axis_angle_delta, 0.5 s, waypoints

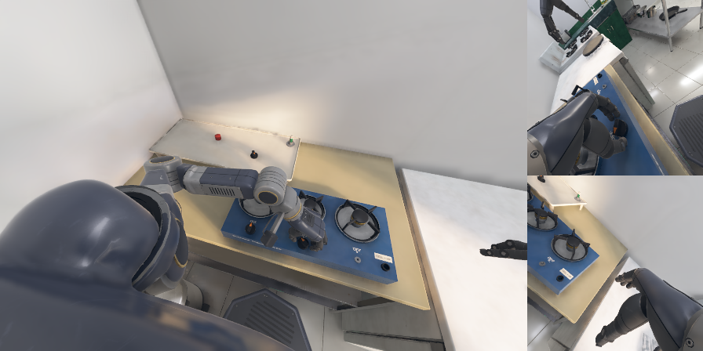R 368 -350 225, 0 0 -100, 94 34 0, 96, tips 15 -12 123, 21 106 124, 4 106 125, -13 107 122, -28 104 102. L 316 18 89, -1 0 -100, -17 99 1, 40, tips 15 -20 124, 24 -74 125, 6 -75 125, -10 -40 66, -22 -39 59. Base. Head 28 50. Camera 101 36 611, 57 30 -77, 47 -88 0

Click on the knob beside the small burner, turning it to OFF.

right position: 0.0 0.0 0.0; rotation: -0.98 -0.18 0.02 0.1
left position: 0.2 -0.1 0.1; rotation: 0.00 -0.01 1.00 56.2; gripper: 2.8; thumb: 0.0 -0.5 0.0; index: 0.0 0.8 0.0; middle: 0.0 0.5 0.0; ring: 0.0 0.0 0.0; little: 0.0 0.0 0.0
base: 0.0 0.0 0.0
head: -0.2 0.0
